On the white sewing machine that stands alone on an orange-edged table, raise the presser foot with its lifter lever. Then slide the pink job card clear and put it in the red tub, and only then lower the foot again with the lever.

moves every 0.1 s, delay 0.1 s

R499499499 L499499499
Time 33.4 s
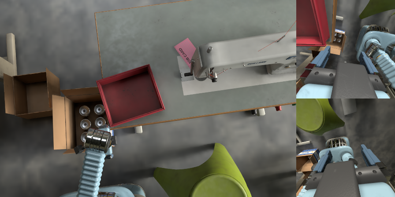C580 R548782100500600500514500401094e482765085 L457785258500600500514500401094e440762189

R499497499 L499496499
R499491500e500492500 L499490500e500492500
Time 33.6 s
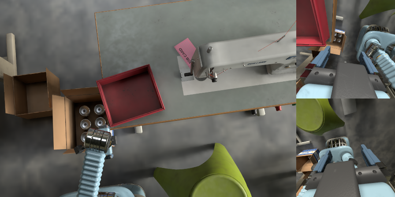C580 R548782100500600500514500401094e482765085 L457785258500600500514500401094e440762189

R500483500e500483500 L499483500e500483500
R500475500e500477500 L499476500e500477500
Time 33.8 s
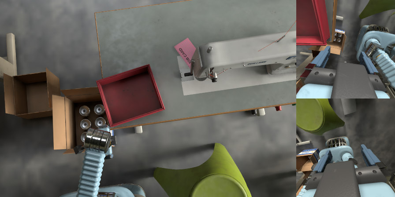C580 R548780100500600500514500401094e482764085 L457783258500600500514500401094e440761189

R499471499e502478504 L499471499e500477502
R499471500e501478504 L500471500e500477502
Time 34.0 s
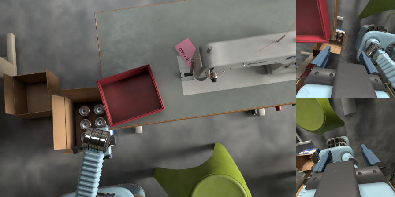C580 R548775100500600500514500401094e482760085 L457778258500600500514500401094e440756189

R499473500e500477502 L500473500e500477501
R499475499e500477500 L499476499e500477500
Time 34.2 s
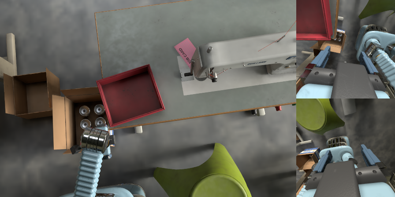C580 R548769100500600500514500401094e482755086 L457772259500600500514500401094e440751190

R499475499e499477500 L499475499e500477500
R499475499e500477500 L499475499e500477500
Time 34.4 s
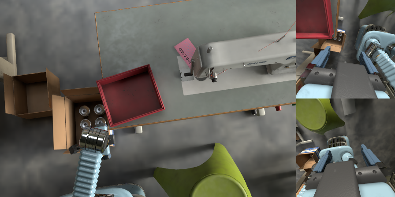C580 R548765100500600500514500401094e482750086 L457768258500600500514500401094e440746190

R500475500e500477500 L499476500e500477500
R500478500e500477497 L499478499e500477498
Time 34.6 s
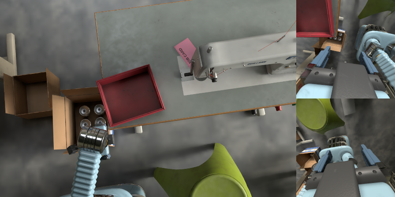C580 R548759100500600500514500401094e482745086 L457762258500600500514500401094e440741190

R499485499e498480495 L499485499e500480497
Re498489496
